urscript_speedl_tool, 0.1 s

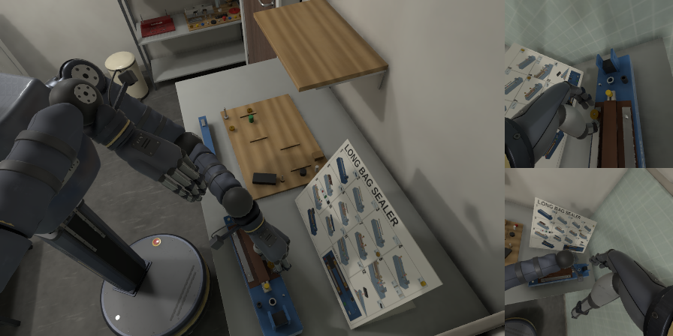R -192 493 347, 0 100 0, 95 0 -30, 96, tips 15 -12 123, 21 106 124, 4 106 125, -13 107 122, -28 104 102. L -15 827 292, 0 100 0, -77 0 64, 31, tips 15 -23 124, 24 -69 125, 6 -70 125, -10 -40 66, -21 -39 59. Camera 931, -6 80 60, 100 8 0

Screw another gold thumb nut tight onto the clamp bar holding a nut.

speedl(in_tool([0.000, 0.000, 0.000, 0.00, 0.00, 0.00]), a=5) # right
rq_move(0) # right
set_thumb([0.000, 0.000, 0.000]) # right
set_index([0.000, 0.000, 0.000]) # right
set_middle([0.000, 0.000, 0.000]) # right
set_ring([0.000, 0.000, 0.000]) # right
set_little([0.000, 0.000, 0.000]) # right
speedl(in_tool([0.000, -0.001, 0.013, 0.00, 0.00, 0.00]), a=5) # left
rq_move(199) # left
set_thumb([0.000, -0.014, -0.006]) # left
set_index([-0.001, -0.014, 0.004]) # left
set_middle([0.000, 0.000, 0.000]) # left
set_ring([0.000, 0.000, 0.000]) # left
set_little([0.000, 0.000, 0.000]) # left
